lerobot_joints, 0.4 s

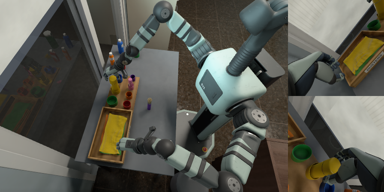R joints 138 24 10 102 26 4 -7, 572 -317 145, -1 -1 -100, 95 -31 0, 63, tips 12 1 104, 18 77 105, 3 77 106, -11 77 102. L joints 98 41 88 97 52 13 -66, 593 112 179, 12 -8 -99, -87 47 -14, 24, tips 12 -21 104, 17 -58 105, 3 -58 105, -10 -58 102. Torso joints 726. Base. Camera 576 306 971, -16 -47 -87, -95 30 1
{"right_j1.pos": 138.3, "right_j2.pos": 24.2, "right_j3.pos": 10.2, "right_j4.pos": 101.9, "right_j5.pos": 25.6, "right_j6.pos": 3.9, "right_j7.pos": -6.6, "right_grip.pos": 78, "right_thumb_x.pos": 12.2, "right_thumb_y.pos": 1.4, "right_thumb_z.pos": 104.4, "right_index_x.pos": 17.6, "right_index_y.pos": 76.9, "right_index_z.pos": 105.3, "right_middle_x.pos": 3.1, "right_middle_y.pos": 77.0, "right_middle_z.pos": 105.6, "right_ring_x.pos": -10.8, "right_ring_y.pos": 76.8, "right_ring_z.pos": 101.8, "left_j1.pos": 98.4, "left_j2.pos": 41.0, "left_j3.pos": 88.2, "left_j4.pos": 96.6, "left_j5.pos": 52.0, "left_j6.pos": 13.3, "left_j7.pos": -65.6, "left_grip.pos": 30, "left_thumb_x.pos": 12.3, "left_thumb_y.pos": -20.8, "left_thumb_z.pos": 104.1, "left_index_x.pos": 17.3, "left_index_y.pos": -57.7, "left_index_z.pos": 105.3, "left_middle_x.pos": 3.4, "left_middle_y.pos": -57.8, "left_middle_z.pos": 105.2, "left_ring_x.pos": -10.3, "left_ring_y.pos": -57.9, "left_ring_z.pos": 102.4, "t1.pos": 726.2, "forward.pos": 0.0, "left.pos": 0.0, "turn_left.pos": 0.0}

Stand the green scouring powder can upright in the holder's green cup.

{"right_j1.pos": 139.2, "right_j2.pos": 10.7, "right_j3.pos": -4.9, "right_j4.pos": 103.0, "right_j5.pos": 8.5, "right_j6.pos": 2.5, "right_j7.pos": 3.2, "right_grip.pos": 78, "right_thumb_x.pos": 12.3, "right_thumb_y.pos": 0.8, "right_thumb_z.pos": 104.4, "right_index_x.pos": 17.6, "right_index_y.pos": 76.8, "right_index_z.pos": 105.3, "right_middle_x.pos": 3.2, "right_middle_y.pos": 77.8, "right_middle_z.pos": 105.6, "right_ring_x.pos": -10.8, "right_ring_y.pos": 77.0, "right_ring_z.pos": 101.8, "left_j1.pos": 98.3, "left_j2.pos": 41.0, "left_j3.pos": 88.1, "left_j4.pos": 96.6, "left_j5.pos": 51.9, "left_j6.pos": 13.4, "left_j7.pos": -65.6, "left_grip.pos": 31, "left_thumb_x.pos": 12.8, "left_thumb_y.pos": -20.0, "left_thumb_z.pos": 104.7, "left_index_x.pos": 17.3, "left_index_y.pos": -58.2, "left_index_z.pos": 105.2, "left_middle_x.pos": 3.4, "left_middle_y.pos": -58.5, "left_middle_z.pos": 105.8, "left_ring_x.pos": -10.3, "left_ring_y.pos": -57.3, "left_ring_z.pos": 101.9, "t1.pos": 727.2, "forward.pos": 0.0, "left.pos": -0.1, "turn_left.pos": 0.0}
